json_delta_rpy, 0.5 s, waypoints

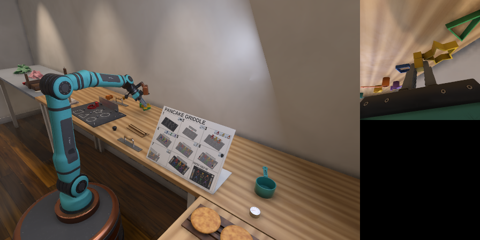R 714 9 87, 37 -46 -81, 77 64 -1, 17. Base. Camera -375 -1085 695, 74 52 -43, 58 -81 3

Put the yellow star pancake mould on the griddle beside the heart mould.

{"arm": {"position": {"x": -45.0, "y": 110.9, "z": 51.2}, "rotation": {"roll": 0.5, "pitch": -0.4, "yaw": 37.9}, "grip": 0.00}, "base": {"forward": 0.0, "left": 0.1, "turn_left": 0.0}}
